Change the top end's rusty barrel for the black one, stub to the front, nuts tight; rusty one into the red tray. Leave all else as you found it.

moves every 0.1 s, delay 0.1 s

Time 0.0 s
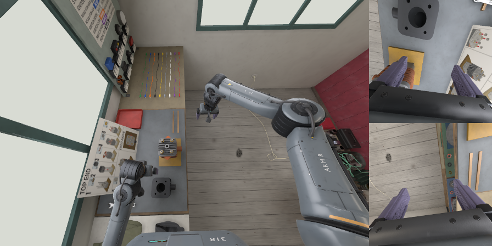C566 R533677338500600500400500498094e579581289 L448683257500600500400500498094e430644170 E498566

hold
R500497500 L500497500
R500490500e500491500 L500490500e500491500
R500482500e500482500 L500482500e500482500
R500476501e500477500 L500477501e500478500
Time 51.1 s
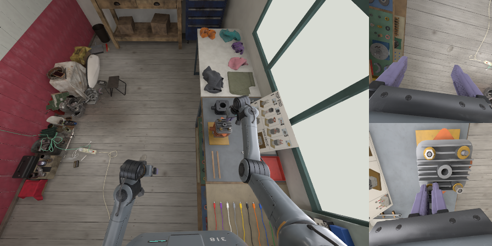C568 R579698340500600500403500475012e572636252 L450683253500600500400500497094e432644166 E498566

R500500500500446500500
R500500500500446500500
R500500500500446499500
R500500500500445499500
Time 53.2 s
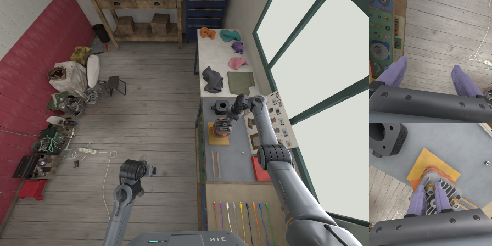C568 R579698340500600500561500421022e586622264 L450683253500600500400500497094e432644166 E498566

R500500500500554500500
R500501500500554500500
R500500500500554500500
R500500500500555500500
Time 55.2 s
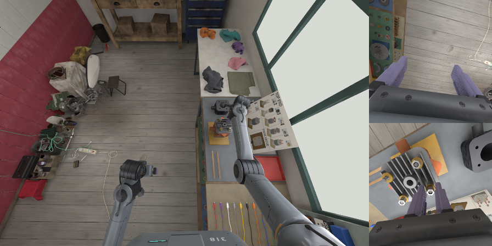C568 R579697340500600500535500594022e566636252 L450682253500600500400500497094e432644166 E498566

R500500500500554499500
R500500500500553499500
R500500500500554500500
R500500500500554500500
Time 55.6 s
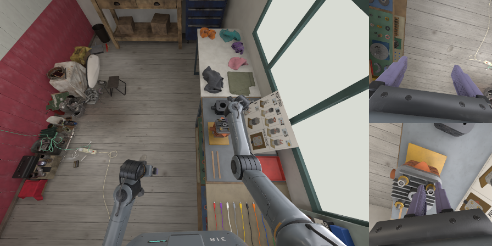C568 R579697340500600500593500538022e563633256 L450682253500600500400500497094e432644166 E498566

R500500500499554500500
R500500500499550500478e491486514
R500499501500534499500
R500500500500516499500
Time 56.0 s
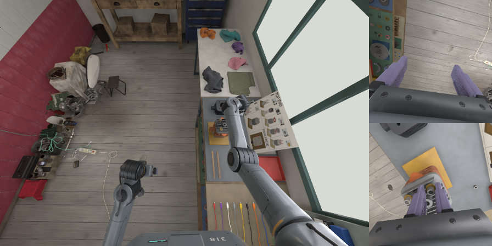C568 R579698340500600500593500463022e558628262 L450682253500600500400500497094e432644166 E498566

hold
hold
hold
hold
R500500500500477500500
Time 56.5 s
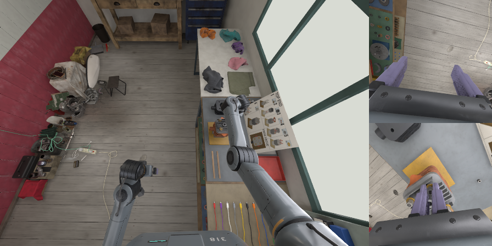C568 R579698340500600500589500455012e557627263 L450683253500600500400500497094e432644166 E498566

R500500500500455500500
R500500500500447500500e512515485
R500500500500446500500
R500500500500445500500
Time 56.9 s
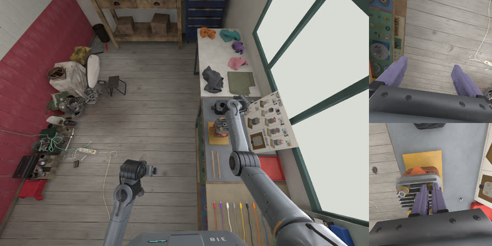C568 R579697340500600500598500517012e560631259 L450683253500600500400500497094e432644166 E498566

R500500500500445500500
R500500500500446500500
R500499500500446500500
R500499500500446500500
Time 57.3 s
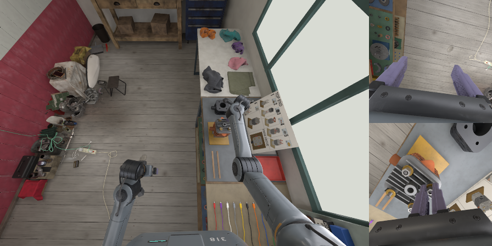C568 R579697340500600500554500584012e564635254 L450682253500600500400500497094e432644166 E498566

R500499500500446500500
R500499500500446500500
R500499500500447500500
R500499500500447499500
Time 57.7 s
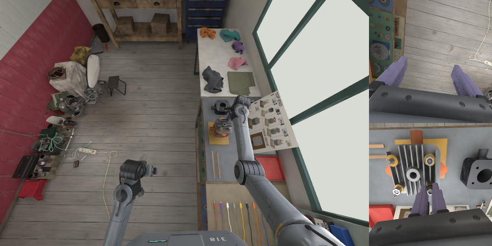C568 R579697340500600500475500597012e567637251 L450682253500600500400500497094e432644166 E498566

R500499500500447500500
R500499500500447500500
R500499500500446500500
R500499500500446500500
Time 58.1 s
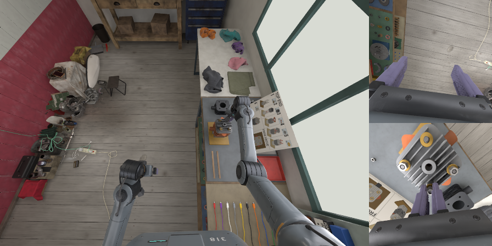C568 R579697340500600500412500548012e569637250 L450682253500600500400500497094e432644166 E498566

R500499500500447500500
R500498500500447500500e509493508
R500498500500446500500
R500498500500446500500
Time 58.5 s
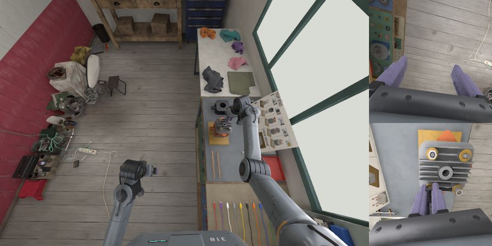C568 R579697340500600500405500468012e572636252 L450682253500600500400500497094e432644166 E498566

R500498500500447500500
R500498500500447500500
R500498500500447500500
R500498500500447499500
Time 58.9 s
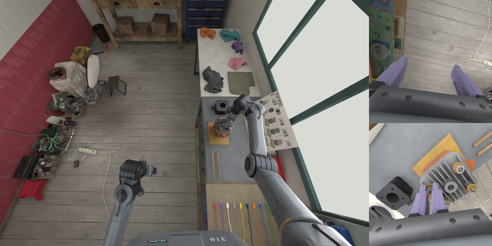C568 R579697340500600500459500409012e577632256 L450682253500600500400500497094e432644166 E498566

R500498500500447499500
R500498500500446500500
R500498500500446500500
R500498500500447500500
